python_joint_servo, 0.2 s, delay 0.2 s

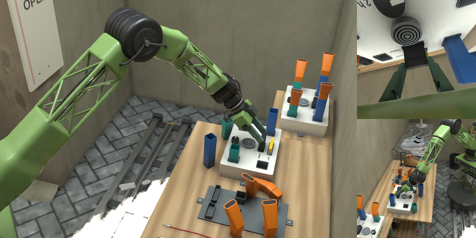R joints -10 50 86 -68 38 110, 1076 33 114, 48 -49 -73, 72 69 0, 51. Torso joints 563. Base. Camera 239 -874 1049, 38 72 -58, 89 -46 1
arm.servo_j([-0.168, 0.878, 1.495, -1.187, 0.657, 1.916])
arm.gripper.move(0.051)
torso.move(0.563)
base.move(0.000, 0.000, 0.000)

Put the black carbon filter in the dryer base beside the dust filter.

arm.servo_j([-0.167, 0.911, 1.501, -1.225, 0.642, 1.966])
arm.gripper.move(0.040)
base.move(0.000, 0.000, 0.001)
